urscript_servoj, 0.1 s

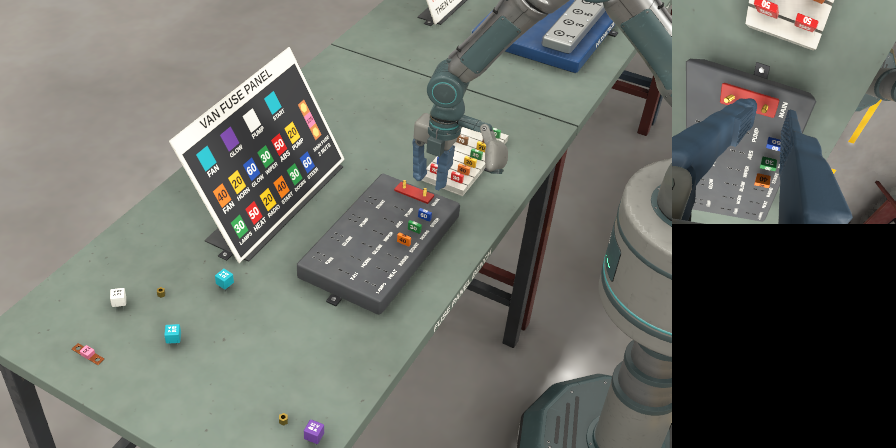R joints 4 37 110 1 33 -78, 548 -35 103, 0 1 -100, -96 29 0, 34. Torso joints 240. Base. Camera 385 1492 1346, 18 -72 -67, -97 -25 0
servoj([0.0714, 0.6514, 1.9118, 0.0166, 0.5734, -1.3608])
rq_move(160)
set_torso([0.240])
set_base([0.000, 0.000, 0.0000])

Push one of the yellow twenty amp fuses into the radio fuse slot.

servoj([0.1962, 0.6491, 1.9180, 0.0012, 0.5706, -1.4719])
set_base([0.000, 0.000, -0.0001])
